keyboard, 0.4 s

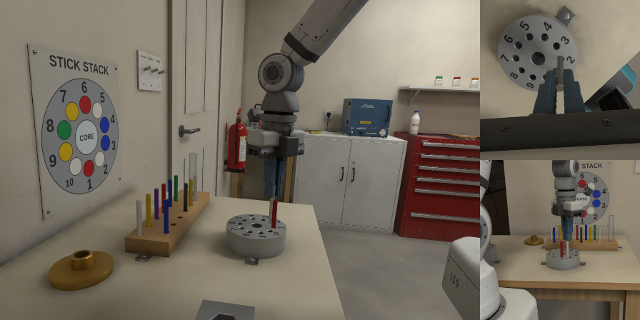R 75 173 563, 0 100 0, 83 0 56, 8. Camera 283, 1 20 98, 100 -5 0

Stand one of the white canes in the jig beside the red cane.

> f21 x8
